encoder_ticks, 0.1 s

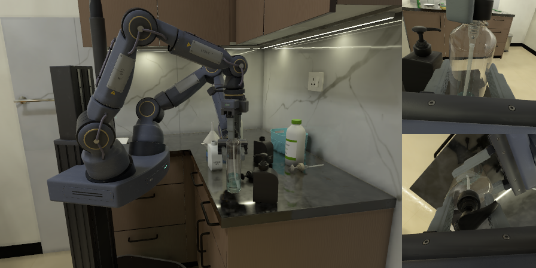R joints -33 36 -6 85 -15 69 49, 471 -23 204, 0 1 -100, 26 97 1, 44. L joints 10 54 8 109 85 58 16, 469 -25 123, 18 -98 -9, -98 -18 0, 51. Torso joints 494. Base. Camera 582 -911 411, -24 94 -22, 97 24 -3
1672,2460,1982,3014,1882,2830,2610,44,2167,2661,2139,3284,3017,2711,2231,51,494,0,0,2048

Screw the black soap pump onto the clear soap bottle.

1717,2460,2051,3015,1838,2839,2331,45,2168,2661,2139,3284,3017,2714,2232,46,494,0,0,2048
